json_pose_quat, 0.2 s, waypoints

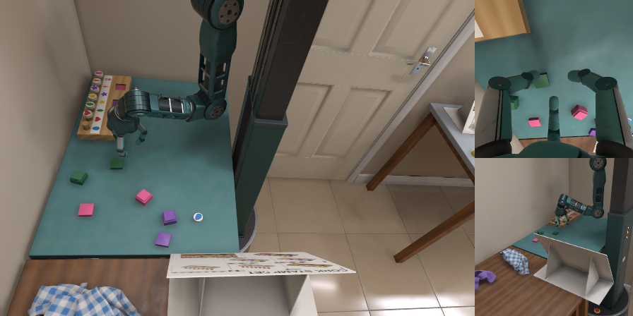R 334 78 81, 0 -1 -100, -82 58 -1, 55, tips 0 -36 152, 31 18 152, -31 18 152. Base. Camera 129 788 919, -16 -62 -77, -99 5 16
{"arm": {"position": [0.334, 0.078, 0.081], "rotation": [0.001, 0.461, -0.888, 0.006], "gripper": 0.055, "thumb": [0.000, -0.036, 0.152], "index": [0.031, 0.018, 0.152], "middle": [-0.031, 0.018, 0.152]}, "base": [0.000, 0.000, 0.000]}

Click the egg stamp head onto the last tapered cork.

{"arm": {"position": [0.292, 0.117, 0.076], "rotation": [0.000, 0.510, -0.860, 0.002], "middle": [-0.031, 0.017, 0.152]}, "base": [0.000, 0.000, 0.001]}
